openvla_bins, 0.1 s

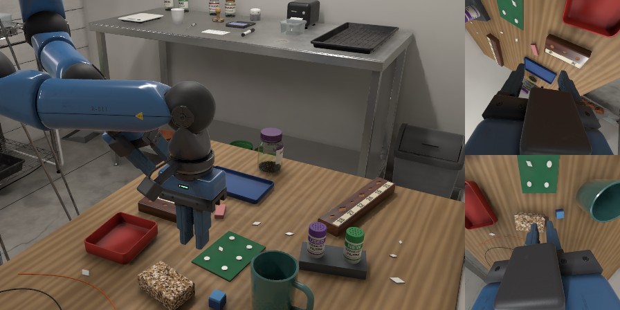R -62 133 742, 0 90 45, 90 20 -39, 18. L -144 21 924, 55 66 51, -77 16 61, 70. Base. Camera 561, 1 -90 -44

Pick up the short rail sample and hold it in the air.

130 128 133 128 126 127 50 127 128 129 116 120 124 190 128 128 128
